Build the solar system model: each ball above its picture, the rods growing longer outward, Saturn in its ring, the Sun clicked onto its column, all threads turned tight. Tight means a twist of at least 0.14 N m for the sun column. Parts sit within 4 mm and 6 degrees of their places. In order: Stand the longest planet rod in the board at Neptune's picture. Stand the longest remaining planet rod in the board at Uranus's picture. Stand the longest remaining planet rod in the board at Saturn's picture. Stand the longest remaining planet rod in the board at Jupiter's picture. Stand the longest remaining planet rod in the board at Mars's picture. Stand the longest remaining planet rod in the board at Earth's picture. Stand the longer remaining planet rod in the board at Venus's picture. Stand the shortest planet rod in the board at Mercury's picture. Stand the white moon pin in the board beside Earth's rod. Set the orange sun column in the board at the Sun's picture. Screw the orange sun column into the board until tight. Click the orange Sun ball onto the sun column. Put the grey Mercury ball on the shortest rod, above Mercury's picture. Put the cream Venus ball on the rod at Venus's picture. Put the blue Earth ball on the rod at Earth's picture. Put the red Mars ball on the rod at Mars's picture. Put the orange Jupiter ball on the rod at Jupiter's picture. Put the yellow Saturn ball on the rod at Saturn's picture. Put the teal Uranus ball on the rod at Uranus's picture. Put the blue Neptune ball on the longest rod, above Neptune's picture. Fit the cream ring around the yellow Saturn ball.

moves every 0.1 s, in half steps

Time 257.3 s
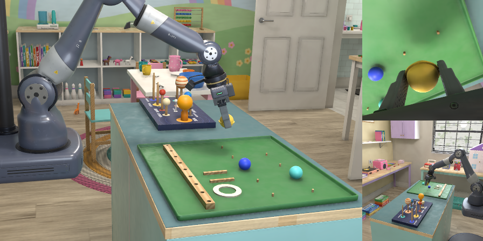C517 R537607597529596499501500600047e449506590

R458464587502484501500
R458474583500470500500
R456478586500464500500
R453482594502464501500
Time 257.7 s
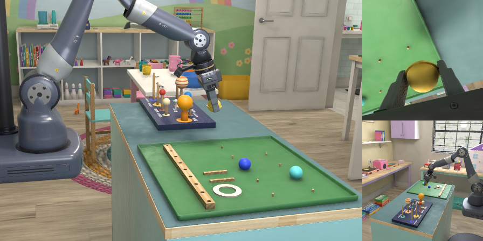C517 R529601616529596504483501598047e441502596

R450484599502468501500
R449486600500470500500
R449486600501472498500
R449490600502476501500
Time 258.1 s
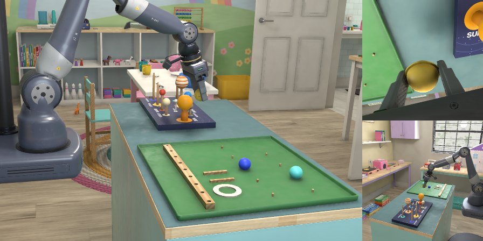C517 R518598638527596511461501592047e435500602

R449492600502478501500
R451492602500478500500
R448490602500476500500
R449490600502478501500
